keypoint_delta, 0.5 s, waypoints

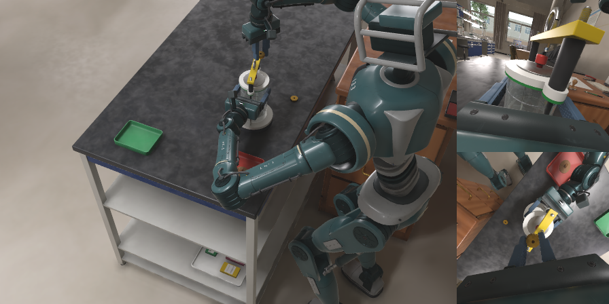R 74 1112 1365, 1 100 0, -85 1 -53, 24. L 56 1267 1375, 42 -1 91, 91 0 -42, 89. Base. Camera 1415, -2 76 65, 100 3 0

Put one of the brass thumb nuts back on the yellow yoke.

R463502455485500504516500498 L500500500492501504508501496 B500500500
